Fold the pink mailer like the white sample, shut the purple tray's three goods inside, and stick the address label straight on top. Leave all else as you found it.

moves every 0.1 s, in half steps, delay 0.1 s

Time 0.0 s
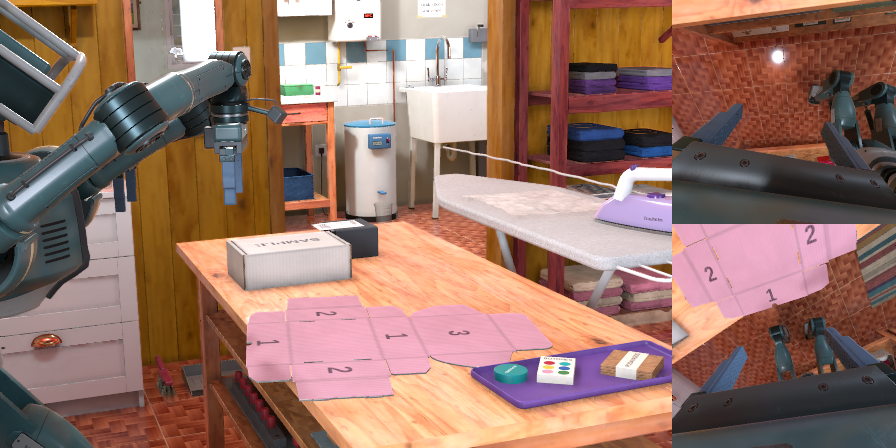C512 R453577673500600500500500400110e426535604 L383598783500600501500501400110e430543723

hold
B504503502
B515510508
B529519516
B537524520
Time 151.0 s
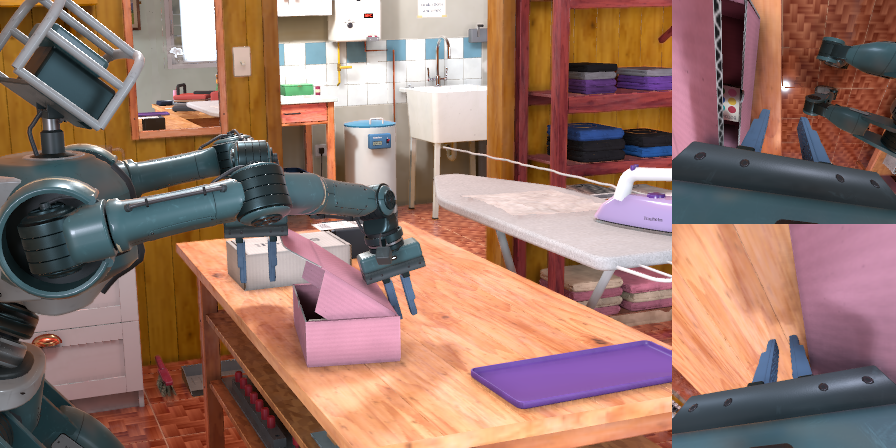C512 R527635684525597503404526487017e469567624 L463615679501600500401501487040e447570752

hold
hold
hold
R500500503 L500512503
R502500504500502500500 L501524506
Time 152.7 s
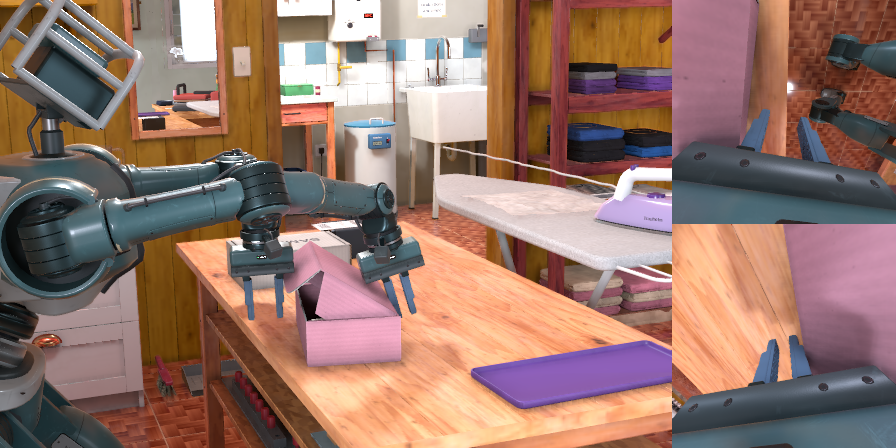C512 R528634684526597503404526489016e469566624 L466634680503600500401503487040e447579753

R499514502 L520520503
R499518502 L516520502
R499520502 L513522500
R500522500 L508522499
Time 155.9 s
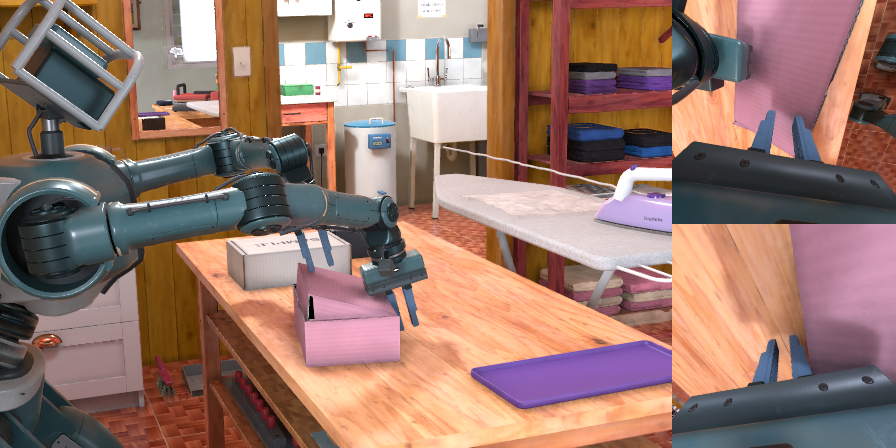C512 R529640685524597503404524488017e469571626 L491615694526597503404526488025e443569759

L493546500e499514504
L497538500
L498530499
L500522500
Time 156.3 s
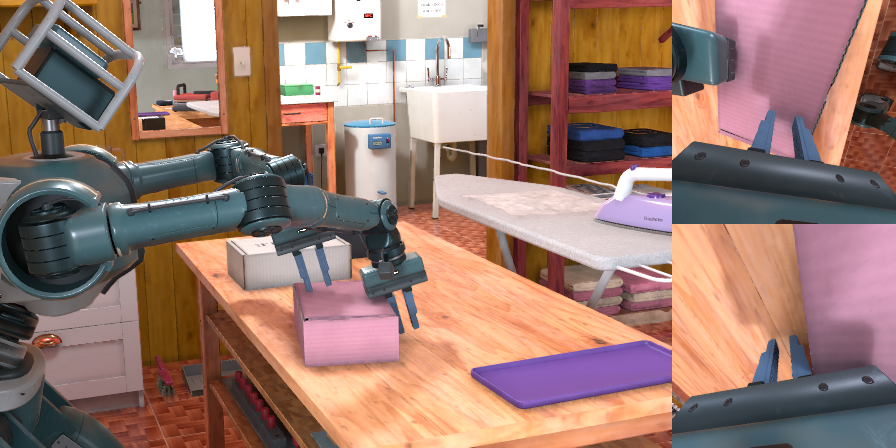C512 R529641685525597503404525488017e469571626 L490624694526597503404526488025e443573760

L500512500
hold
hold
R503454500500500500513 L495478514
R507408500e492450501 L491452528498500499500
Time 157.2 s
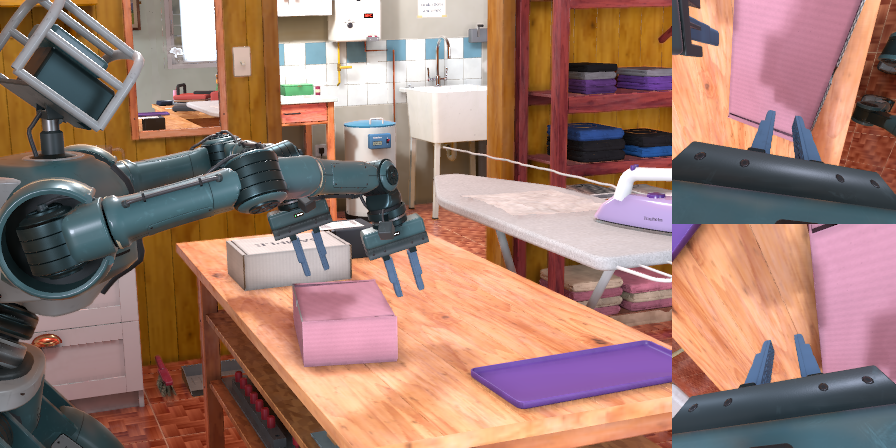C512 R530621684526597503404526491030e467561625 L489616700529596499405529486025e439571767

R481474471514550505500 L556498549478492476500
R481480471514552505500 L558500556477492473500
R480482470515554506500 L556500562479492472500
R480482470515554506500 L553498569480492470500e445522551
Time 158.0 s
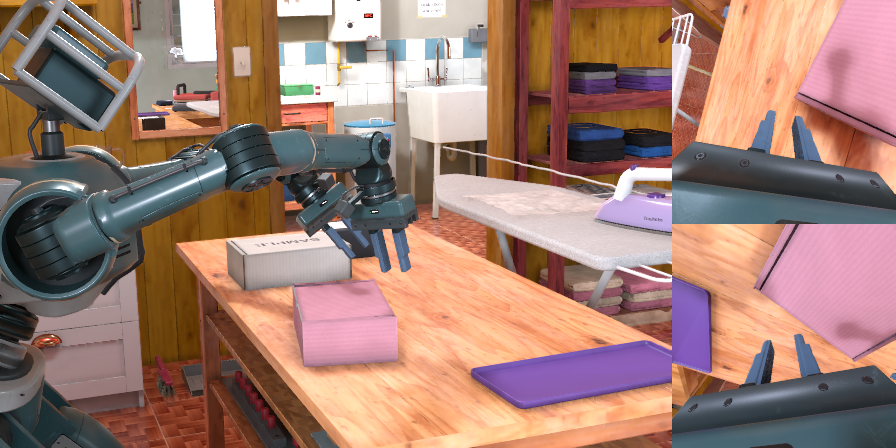C512 R522610673521598506422513561030e465550610 L510614727564574480425556465025e419581787

R479480472515554506500 L519482599493494462500
R480482473514552508500 L510482602497494463500
R487490483509532504500 L500478602499496464500
R496496495503512502500 L491476603502498464500
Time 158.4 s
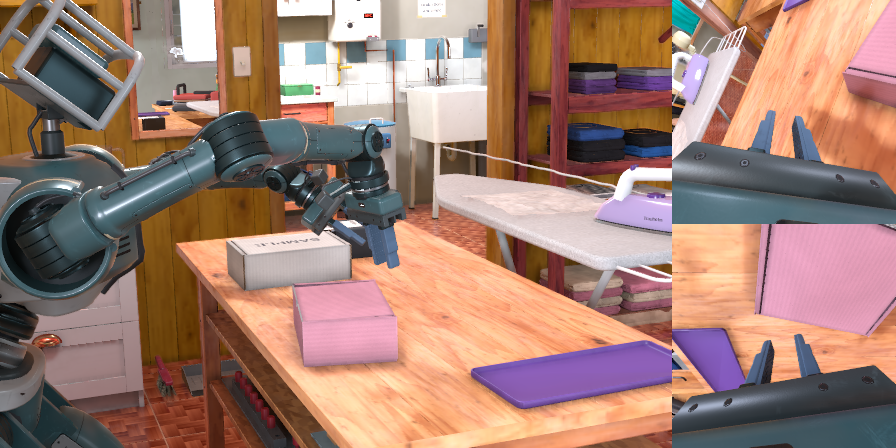C512 R518606667519598509451501587030e463545602 L514610748582554480443571459025e403585794

R500500500 L478476603505498464500
L469476599507498463500
L461474596511498466500
L459476589511500471500
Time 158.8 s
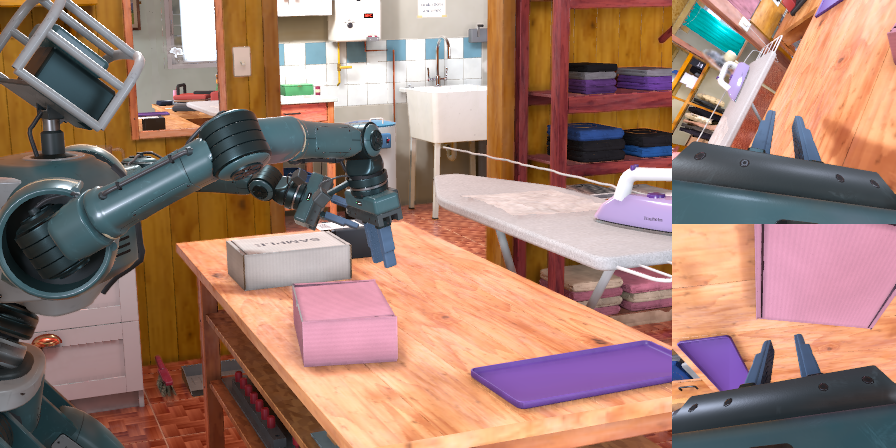C512 R518605666518598509456500590030e462545601 L510605769593531483464585461025e386585799

L469484569510500480500
L483492547505498486500
L492496534504498491500
L493498532505498494500e489490502
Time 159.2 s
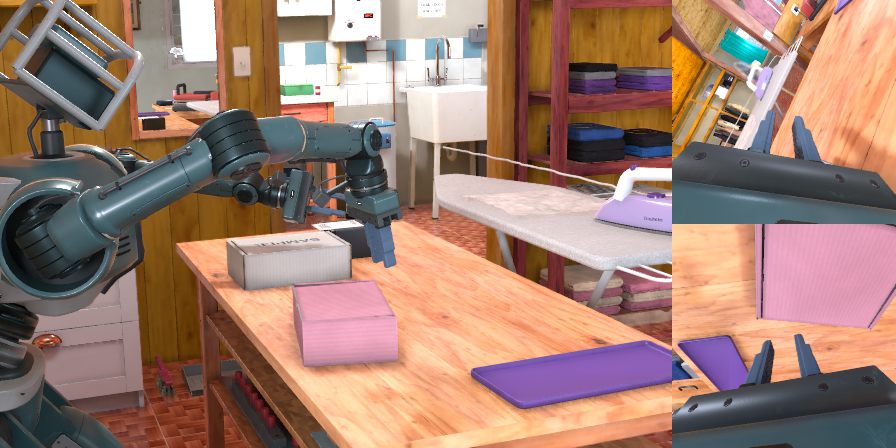C512 R517605666518598509456500590030e462545601 L503602783597518485478592467025e375582800

Re499496502 L491496533505498494500e490484500
L490494537503498492500e490490500
L488496563507496490500e486498499
L486502589510494490500
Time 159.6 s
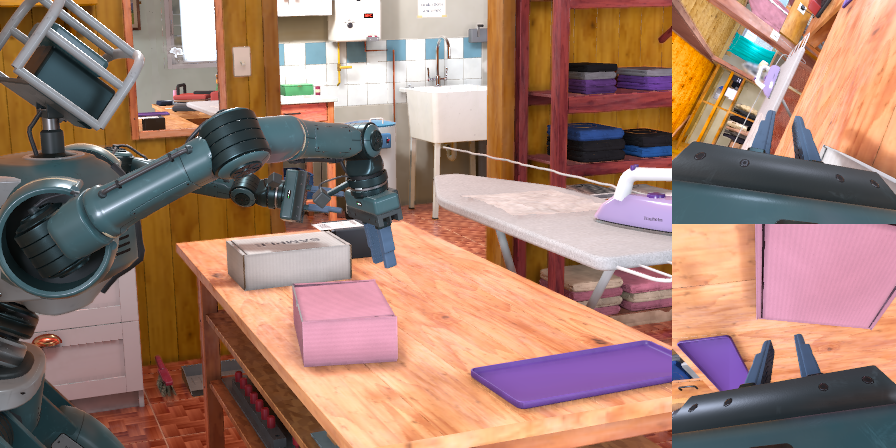C512 R518606666518598509456500590030e462544601 L501601790598513487484594470025e373580800

L480504605513492490500
L473504607513492490500
L467504605516492492500
L461508603516494495500
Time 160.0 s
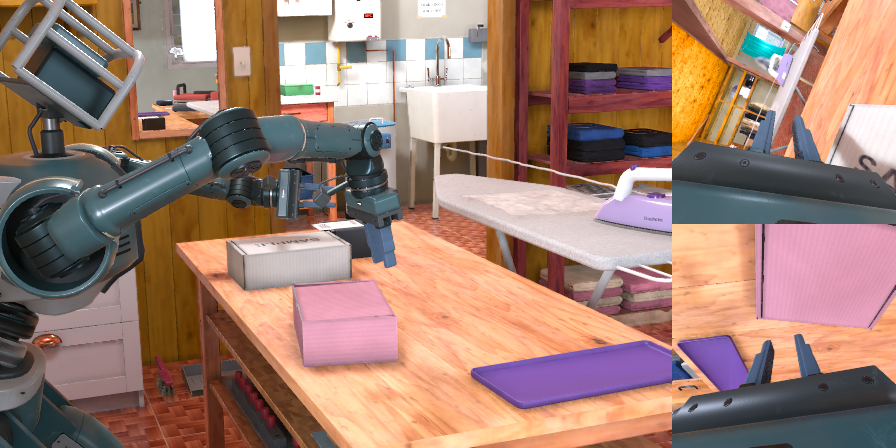C512 R518605666518598509456500590030e462544601 L496601811600506493493597478025e370581799

L455510598515496496500
L448514594516496499500
L447520585514496501500
L447526578513498502500
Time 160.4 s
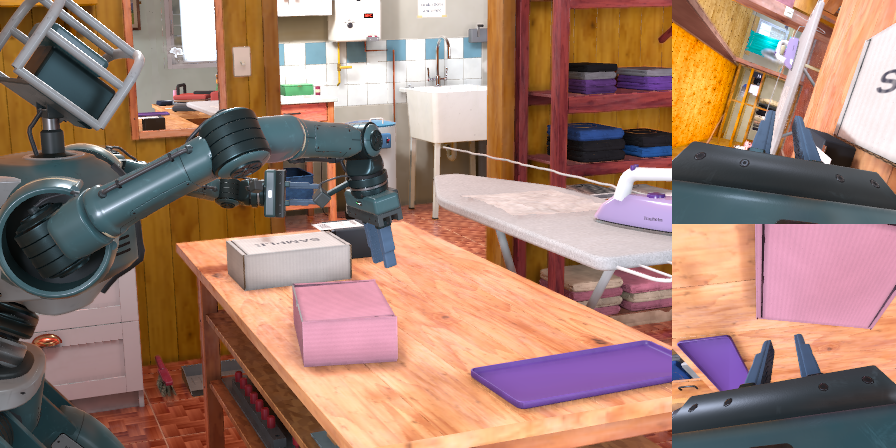C512 R518605666518598509456500590030e462544601 L486603832600504497496599489025e368581799

L457538568510500503500
L469550559508500503500
L482562549e546510502
L491564543e559514501
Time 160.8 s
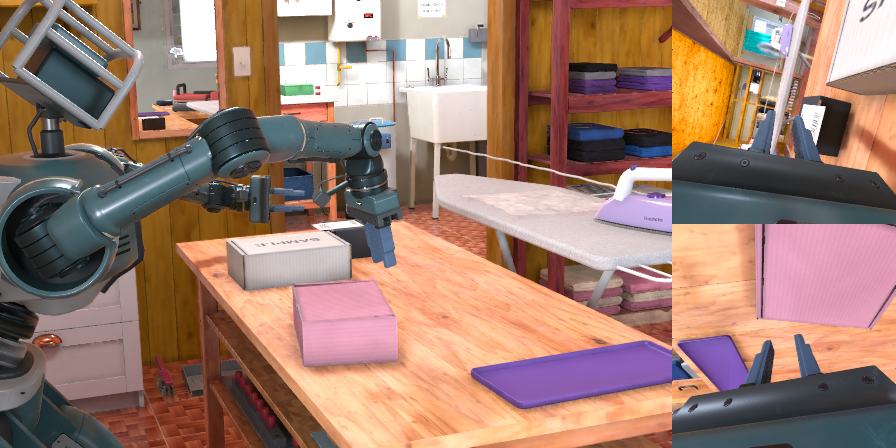C512 R518605666518598509456500590030e462544601 L477611846600506497494600497025e371582799

L498544526e547510497
hold
L499502502
hold
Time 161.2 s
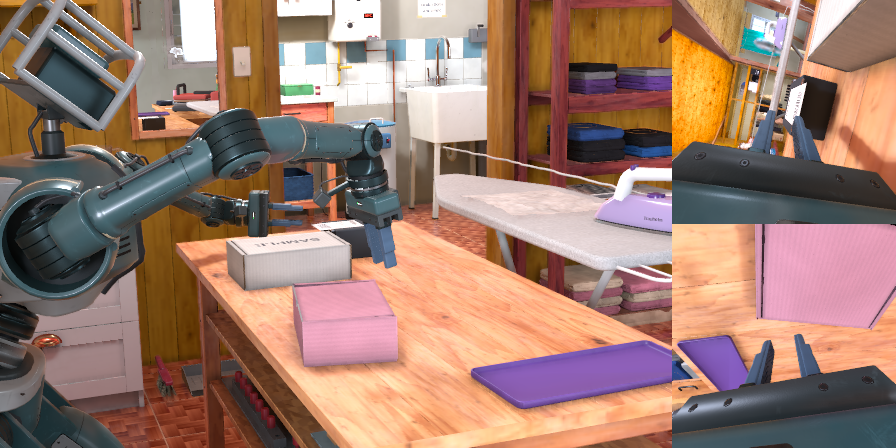C512 R518606666518598509456500590030e462545601 L476620852600506497494600498025e380584799

hold
hold
L507524500
L516544502
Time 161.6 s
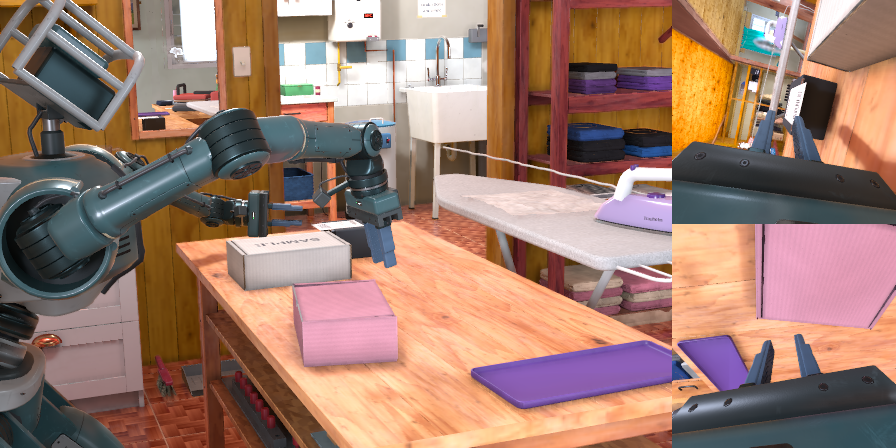C512 R518605666518598509456500590030e462545601 L476620852600506498494600498025e380584799

L524540501
L527520500
L526508499
L526504499499498502500
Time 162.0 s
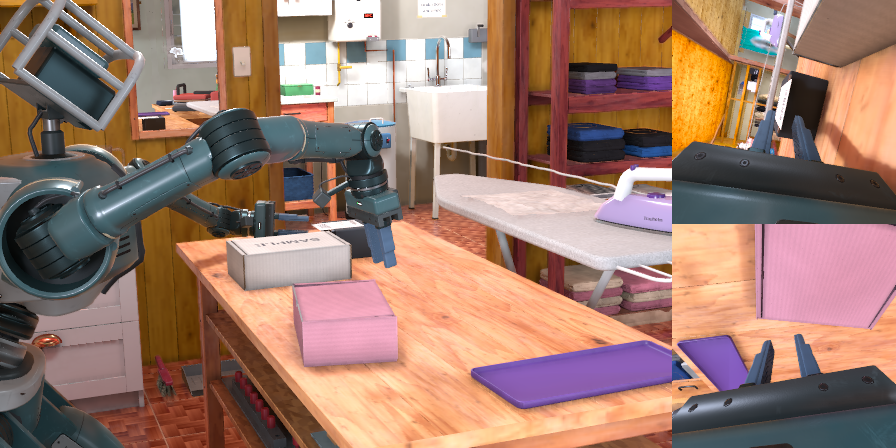C512 R518606666518598509456500590030e462545601 L479626852600506497494600498025e388589798

L526502499
L526500499
L516502502
hold
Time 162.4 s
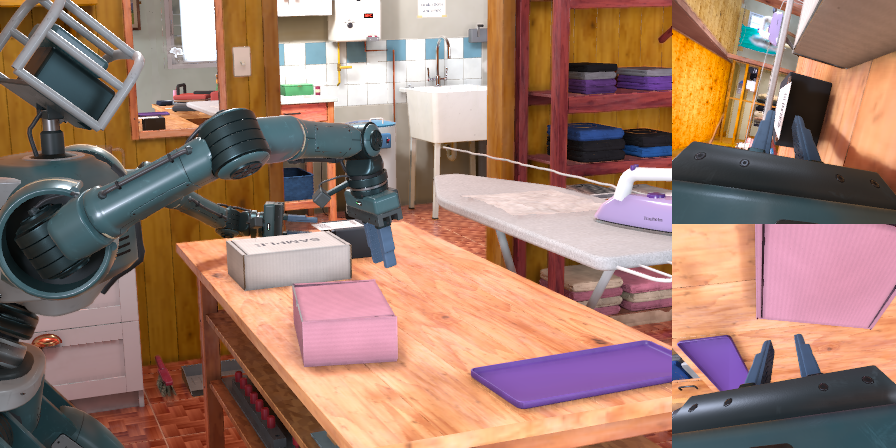C512 R518605666518598509456500590030e462545601 L485627852600507498493600497025e393590797

hold
hold
L500500500500500500475
hold
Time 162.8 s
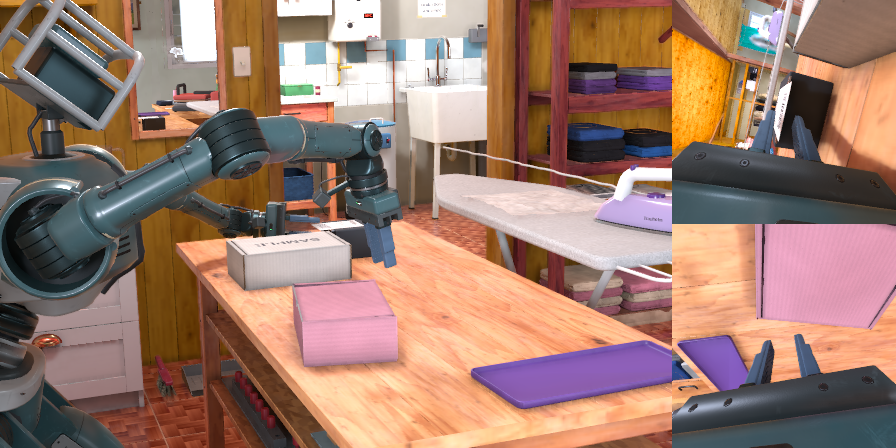C512 R518605666518598509456500590030e462545601 L486627852600507498493600497025e394591797

hold
hold
hold
hold
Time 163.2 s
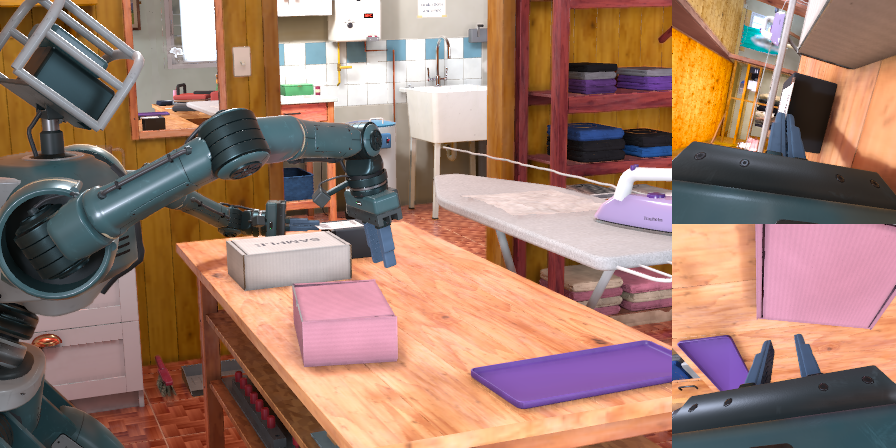C512 R517605666518598509456500590030e462545601 L486626852600506498494600498000e394591797

hold
hold
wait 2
L497500498
L494486495
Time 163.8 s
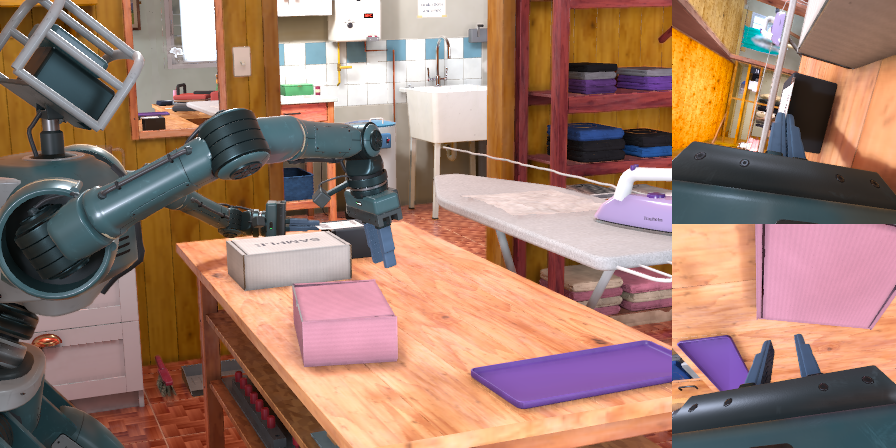C512 R517605666518598509456500590030e462545601 L486626852600505498495600498000e394591797

L488466493
L480448493
L479436492
L477428488500502500500
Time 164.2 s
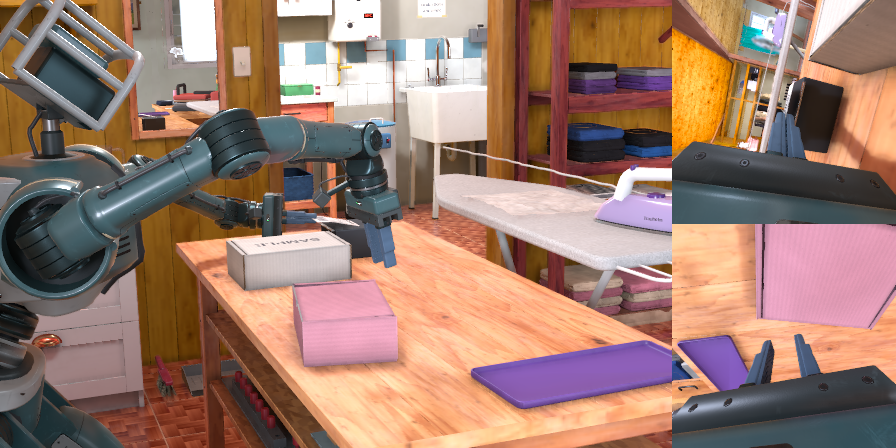C512 R518605666518598509456500590030e462545601 L484621851600507498493600497000e386585799

L483430475
L497446460499504504500
L516468442498506506500
L531488424495506506500
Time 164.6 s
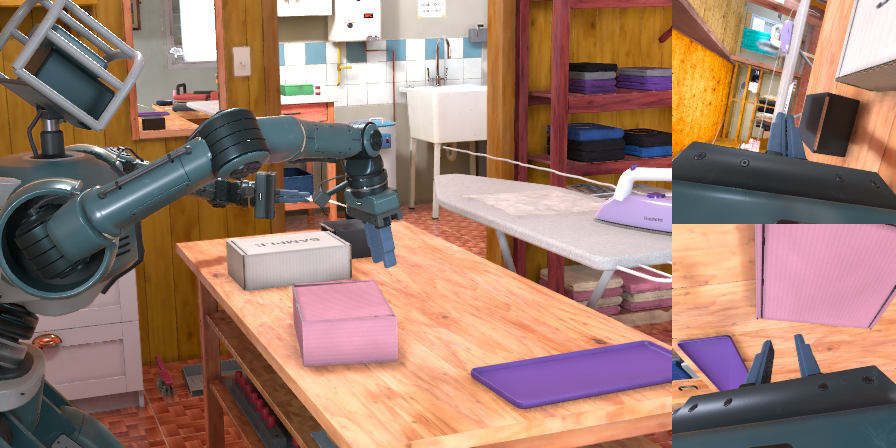C512 R518605666518598509456500590030e462545601 L481607846600508497492600497000e373581800

L539500407494506508500
L540502398497508508500
L536496395498506506500
L531492391499506504500
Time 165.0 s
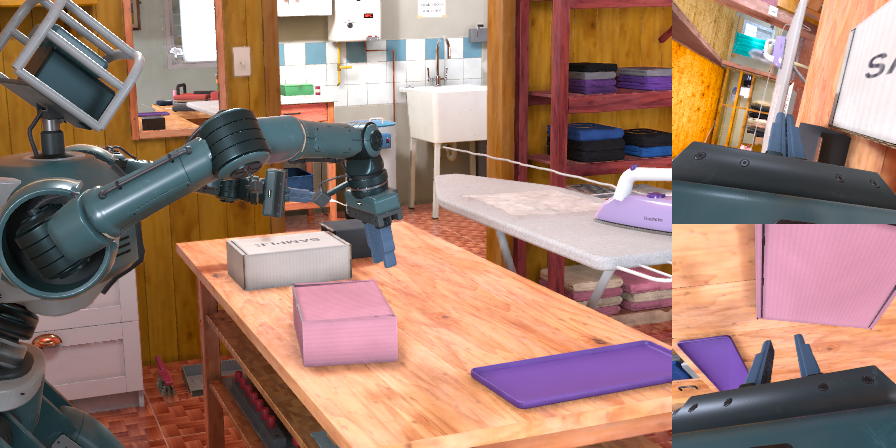C512 R518605666518598509456500590030e462545601 L489605828599513492487599494000e369581799

L524486391500506503500
L518482391503506500500
L512478392504506498500
L508476394504506498500
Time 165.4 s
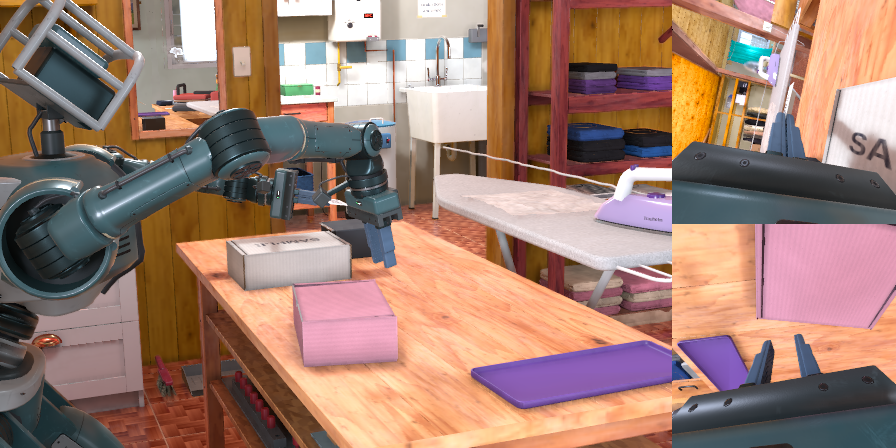C512 R518605666518598509456500590030e462545601 L494603808598515489484599494000e368581799

L510480396504504498500
L514490393503504500500
L515498392504504501500
L512508392506504499500
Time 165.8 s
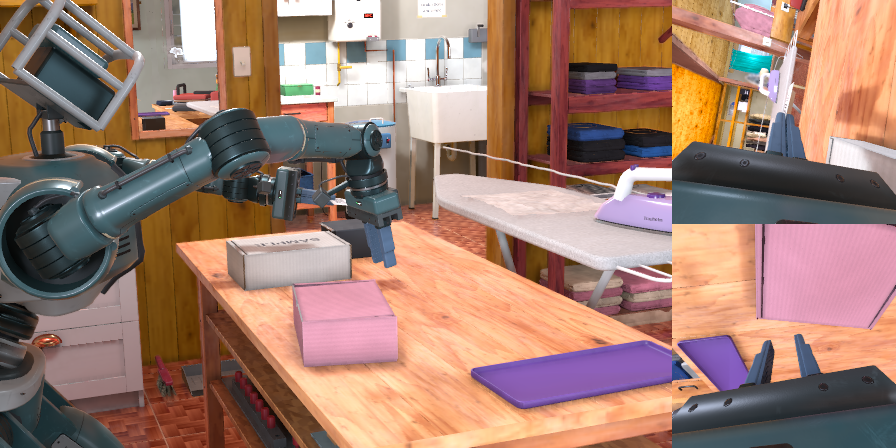C512 R518605666518598509456500590030e462545601 L497599786598514487485599498000e370580799

L504512394
L494514391500504497500e539498501
L485510392500504497500e543498499
L482510393498504496500e547500497
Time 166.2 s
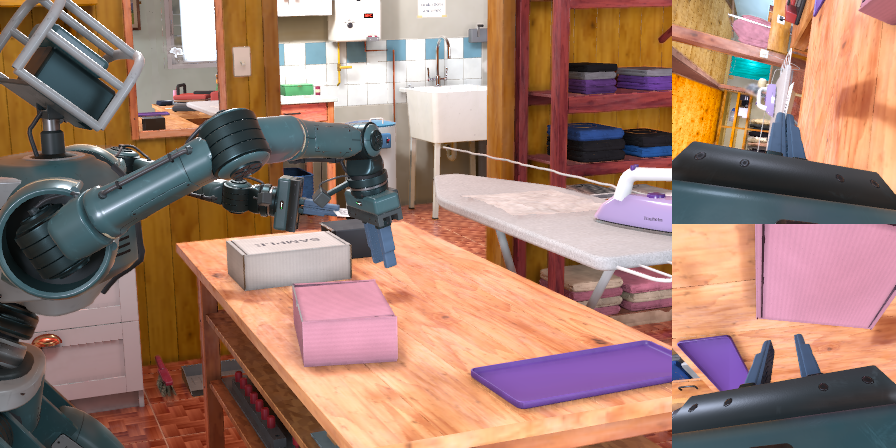C512 R518605666518598509456500590030e462544601 L499601760598514485486599501000e378580800

L484512391500504497500e559502494
L486510390500504497500e571502488
L488510389500504497500e582504483
L488512389e592506476
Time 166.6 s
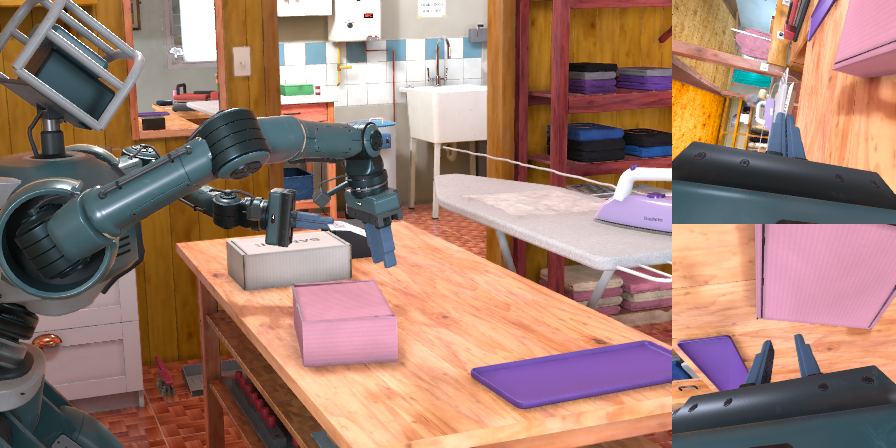C512 R518606666518598509456500590030e462545601 L496603740598512482488599501000e390580798

L486512390500504497500e599510464
L486512390500504497500e598518458
L485510392500504497500e598522448
L484508391497504498500e599520436
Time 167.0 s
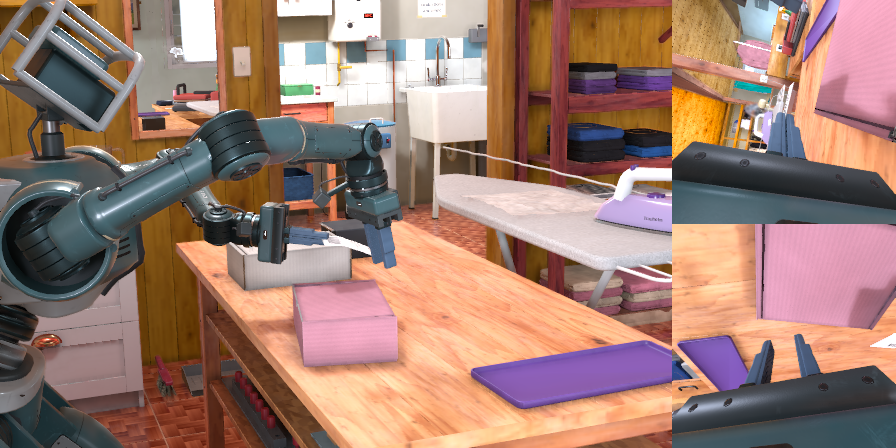C512 R518606666518598509456500590030e462545601 L494605717597509480491600501000e410583792

L482510390
L481508391497504498500
L485506417
L493504460
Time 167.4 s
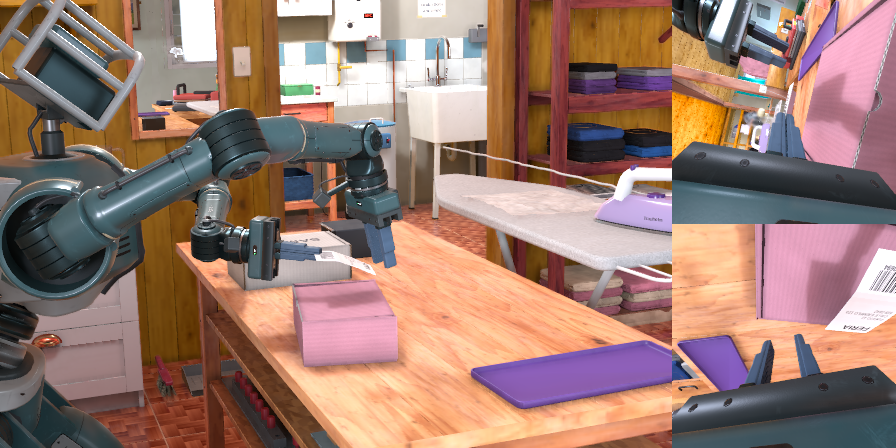C512 R518606666518598509456500590030e462545601 L490608690597507477492600499000e431589776

hold
L500500500
hold
hold
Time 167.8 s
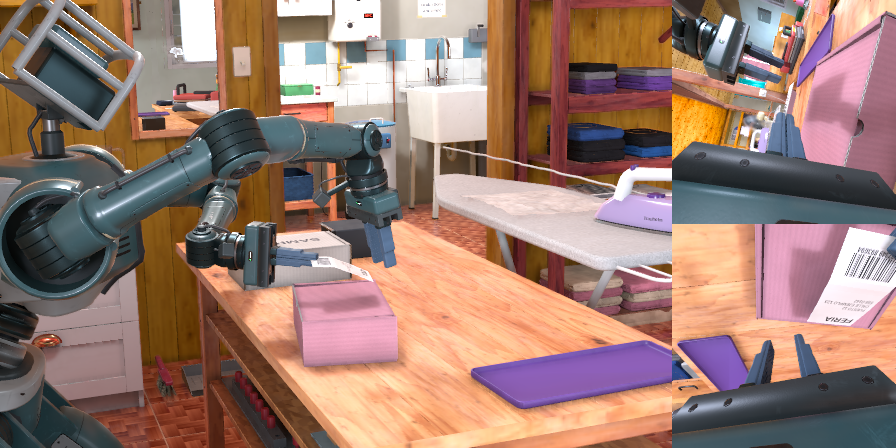C512 R518605666518598509456500590030e462545601 L489608685597507476493600499000e434591772

hold
R497506515 L500518500501500506500
R492512531 L497536500499500512500e500504500
R489516539 L497544500498500516500
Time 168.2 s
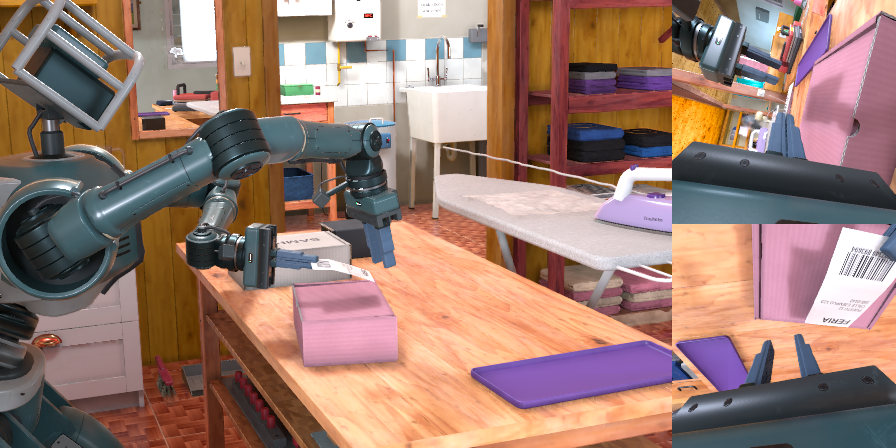C512 R517606667518598509456500590030e462545602 L489609685597508476492600499000e434591772

R489516539 L498540499499500514500
R488516536 L498536499499500512500
R489516539 L498532499499500512500
R489516539 L499528502500500510500
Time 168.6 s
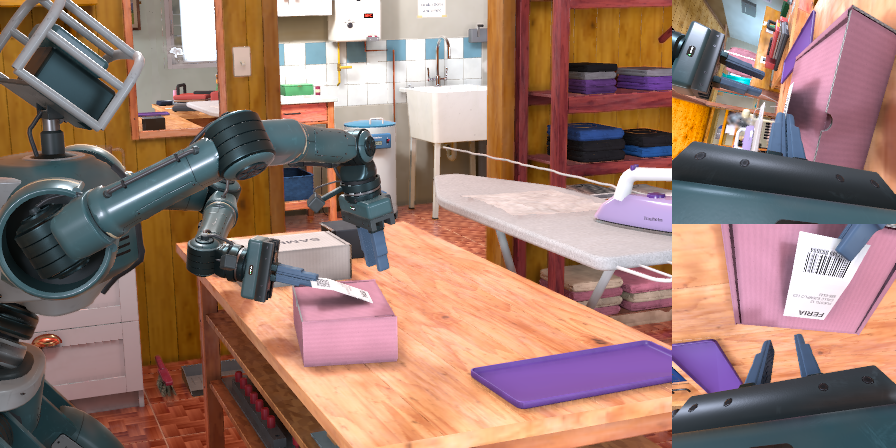C512 R515610676518598509456500590030e463546608 L489619685595518476481598498000e434593771

R488518536 L500522500500500507500
R487530530 L500514500499500504500
R485542524
R485552517
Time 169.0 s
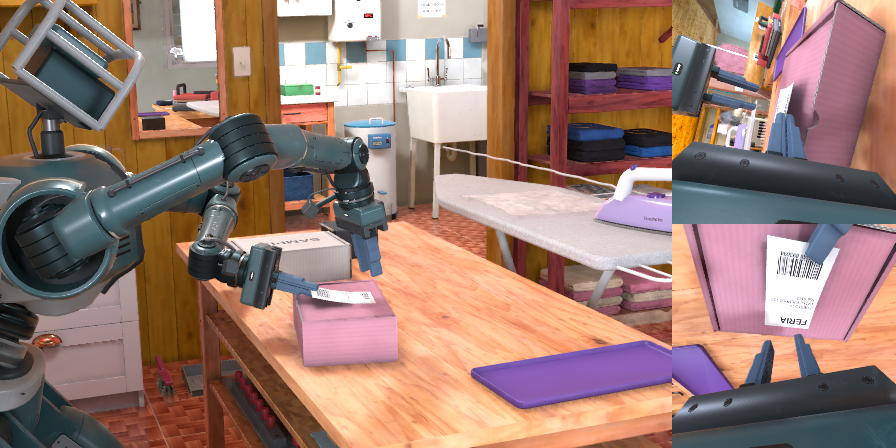C512 R512614682518598509456500590030e464548613 L489622685594522476476597497000e434595771

R486552512
R492546507
R498534503
R498520499
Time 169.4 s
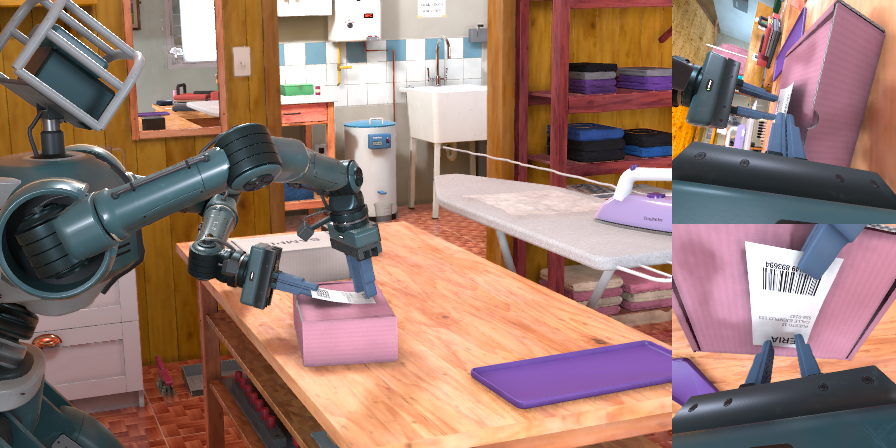C512 R510625685518598509456500590030e465551615 L489622685594523476476597497000e434594771

hold
R500510500500500500500
hold
hold
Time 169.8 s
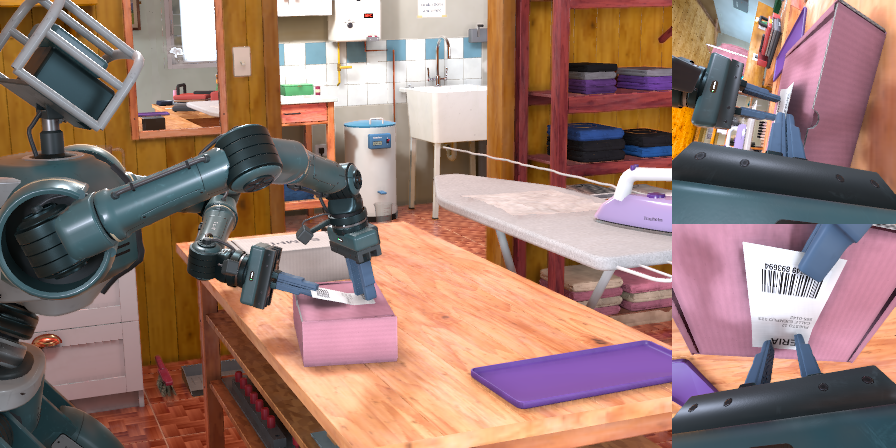C512 R510625685519598509456500590030e466552616 L489622685594522476476597497000e434594771

L500500500500500500513
L500498500
hold
L494496501
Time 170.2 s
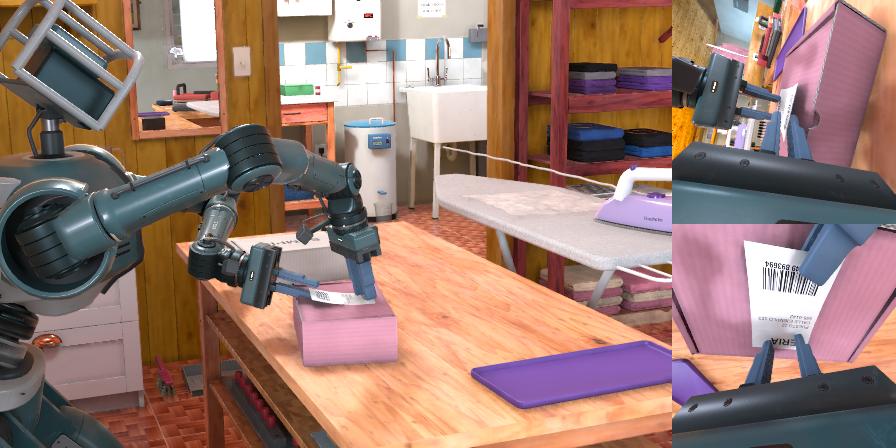C512 R510625685519598509456500590030e466552616 L489622685594522476476597497011e434594771

L485496504
L478494506
L474494508
L475492514500502503500e488488516
